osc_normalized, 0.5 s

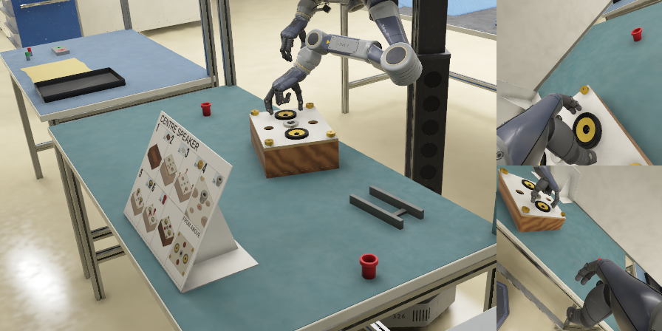R 338 -150 1002, 0 0 -100, 76 65 0, 50, tips 14 14 124, 23 79 125, 6 80 125, -10 40 66, -22 39 59. L 381 252 945, 0 0 -100, -99 -15 0, 79, tips 16 1 124, 24 -93 125, 6 -94 125, -10 -40 66, -22 -39 60. Base. Camera 356 2092 1630, 8 -90 -43, -100 -5 -8

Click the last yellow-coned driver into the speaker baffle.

[0.003, -0.001, -0.001, 0.000, 0.000, 0.000, -0.05, 0.000, 0.000, 0.000, 0.000, 0.000, 0.000, 0.000, 0.000, 0.000, 0.000, 0.000, 0.000, 0.000, 0.000, 0.000, -0.003, -0.003, -0.072, 0.000, 0.000, 0.000, -0.57, 0.000, 0.000, 0.000, -0.002, 0.007, 0.000, 0.000, 0.007, 0.000, 0.000, 0.000, 0.000, 0.000, 0.000, 0.000, 0.000, 0.000, 0.000]
